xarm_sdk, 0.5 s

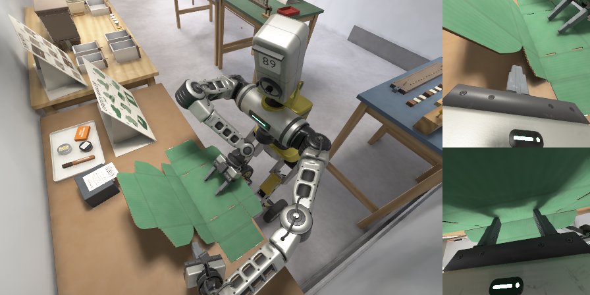R 372 38 18, 77 -2 -64, 3 100 0, 69. L 562 202 56, -19 -83 -53, -89 37 -28, 0. Base. Camera 622 379 806, -40 -47 -79, -79 62 3
right.set_servo_cartesian([372.4, 38.1, 17.9, 179.9, 50.2, 178.4])
right.set_gripper_position(530)
left.set_servo_cartesian([561.9, 202.0, 56.3, -152.4, -53.4, -135.7])
left.set_gripper_position(0)
base.move(0.0, 0.0, 0.0)

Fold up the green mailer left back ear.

right.set_servo_cartesian([370.9, 36.3, 4.7, 180.2, 48.0, 178.7])
left.set_servo_cartesian([553.2, 233.7, 31.4, -147.7, -30.1, -157.7])
base.move(-0.1, 0.0, 0.0)
